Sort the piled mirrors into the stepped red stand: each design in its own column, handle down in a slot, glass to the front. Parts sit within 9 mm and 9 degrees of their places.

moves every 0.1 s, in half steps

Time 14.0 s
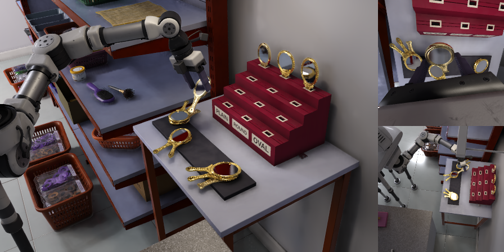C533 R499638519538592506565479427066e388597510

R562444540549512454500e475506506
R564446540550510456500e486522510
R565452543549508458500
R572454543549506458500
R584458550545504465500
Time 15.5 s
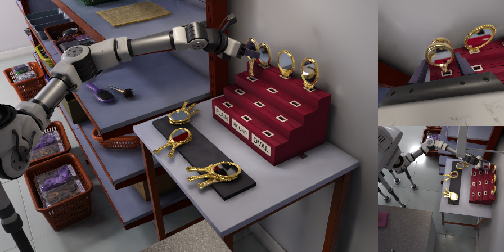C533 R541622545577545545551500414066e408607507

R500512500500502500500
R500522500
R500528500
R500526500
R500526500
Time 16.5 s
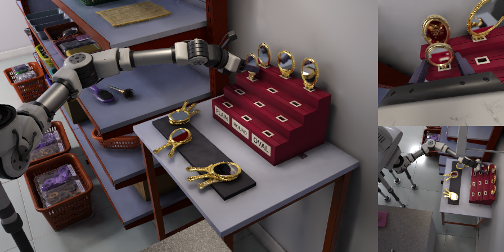C533 R542635546577546545550500413066e407613509

R499518497
R501514498
hold
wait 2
R500502500500500500519
hold
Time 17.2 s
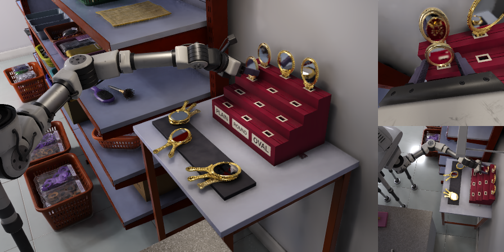C533 R542638546577545545550500414066e407615509

hold
hold
hold
hold
hold
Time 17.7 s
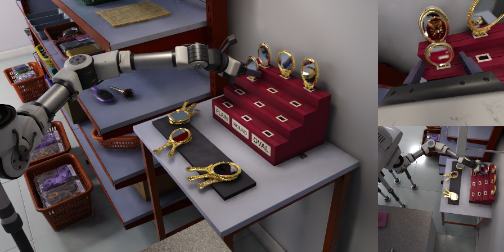C533 R542638546577545545550500413085e407615509

hold
hold
hold
R484498492
R464496481497500501500
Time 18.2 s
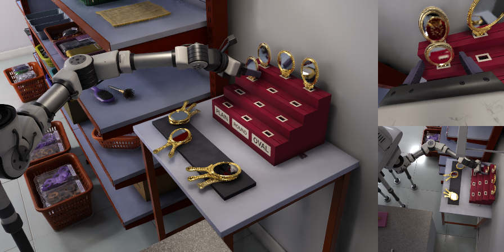C533 R541638545577545545550500413085e406615510

R438498465488500504500
R422504452476498508500
R416512450460496517500
R419518453444492524500
R427522456438490531500
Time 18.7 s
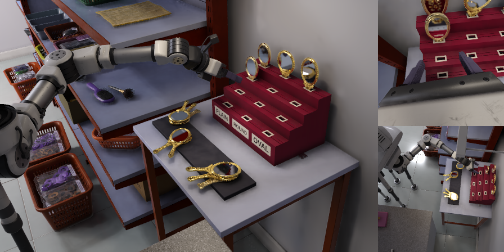C533 R522640534570563533554483417085e391611513

R431524456436488534500
R434526454438486537500
R434528454441482540500
R434530454444480543500
R434528454447478545500
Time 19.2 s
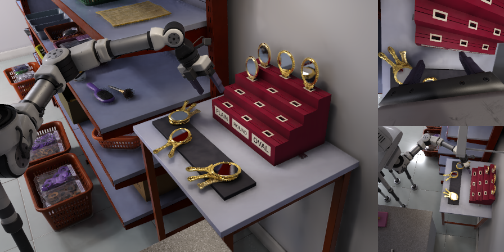C533 R505647523543591499573465441085e392610513

R433530456451478548500
R433532456454478551500
R433534456457476554500
R433536456460478556500
R432546454469482550500
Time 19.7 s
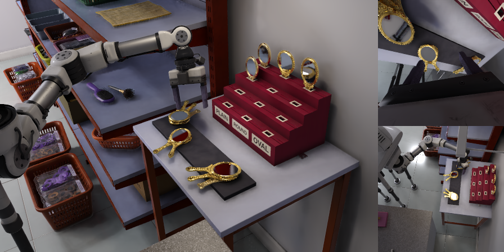C533 R487655512504594466594485469085e398612512

R433554456477486539500
R450552469487492523500
R472542483494496511500
R490524492
hold
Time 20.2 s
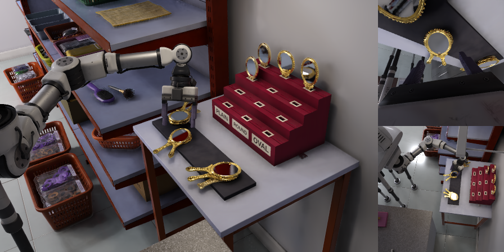C533 R477666505489589456597500477085e395617513

hold
hold
hold
R502516501500502500500
R502530501501504498500
R500540500501504498500
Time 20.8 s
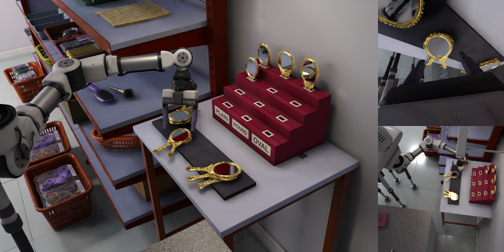C533 R477670505489589456597500475085e395619513

R500538500500504500500
R500532500
R500524500
R500512500
hold
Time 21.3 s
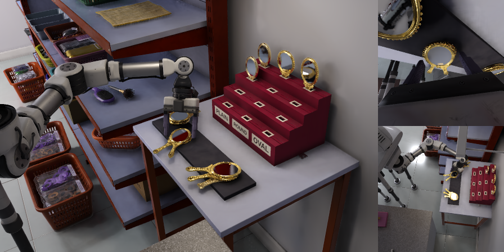C533 R477676505488589456596500474085e396622514

R500500500
hold
R500500500500500500492
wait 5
R500500500500500500492
hold
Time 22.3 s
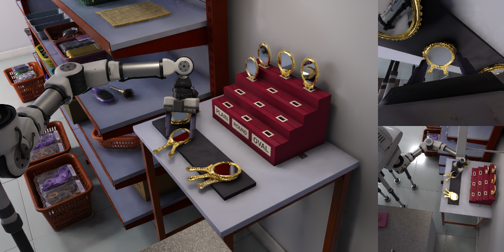C533 R477676505488589456596500474071e396622514

R500500500500500500492
hold
R500500500500500500492
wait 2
R500482500
R504460499501502498500
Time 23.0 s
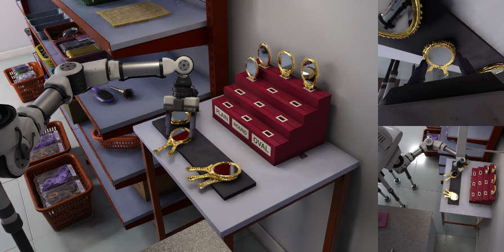C533 R477674505488589456596500474070e396622514

R522432497505502493500
R543416492507504486500
R567410486517510472500
R582416485526516458500
R589424484533520450500
